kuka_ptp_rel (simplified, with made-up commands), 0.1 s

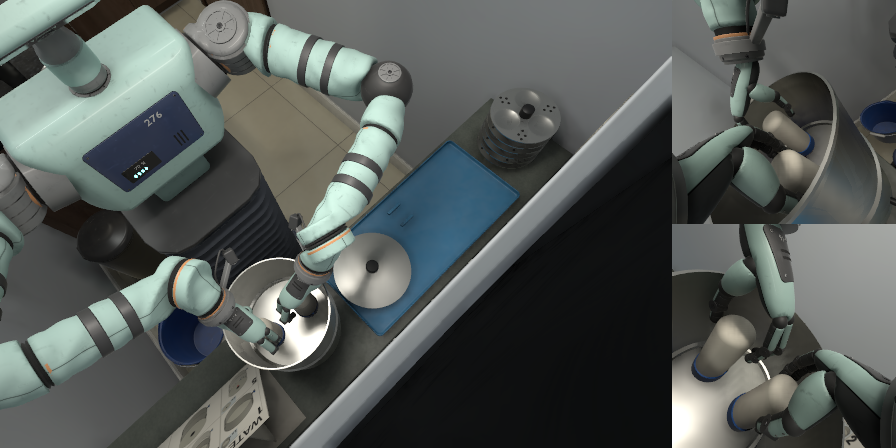R joints 102 50 -103 125 73 -77 126, 426 -78 262, 0 0 -100, 99 10 0, 53, tips 14 7 105, 19 72 106, 4 73 105. L joints 76 46 -72 102 109 -61 2, 432 12 262, -1 2 -100, -14 99 2, 52, tips 12 -6 105, 18 -71 105, 3 -71 105. Torso joints 371. Base. Camera 611 15 989, -31 20 -93, 68 73 -7

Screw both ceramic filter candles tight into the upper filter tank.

R: PTP_REL {A1 -0.58, A2 2.25, A3 -0.17, A4 -1.04, A5 -0.78, A6 9.35, A7 -15.24}
R: GRIP(53.9)
L: PTP_REL {A1 1.22, A2 0.06, A3 -1.85, A4 3.15, A5 -9.48, A6 -1.80, A7 18.75}
L: GRIP(54.5)
